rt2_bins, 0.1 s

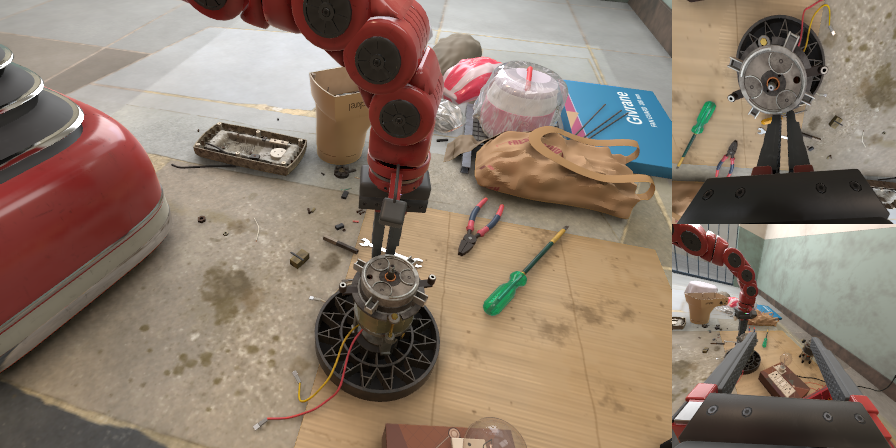R 678 -183 389, 32 94 -7, 93 -30 21, 80. L 646 236 145, 0 1 -100, -90 -45 0, 7. Camera 772 -127 572, -35 62 -70, 86 51 2

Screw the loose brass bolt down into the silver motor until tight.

0 128 127 128 128 128 128 0 128 128 128 128 128 120 200
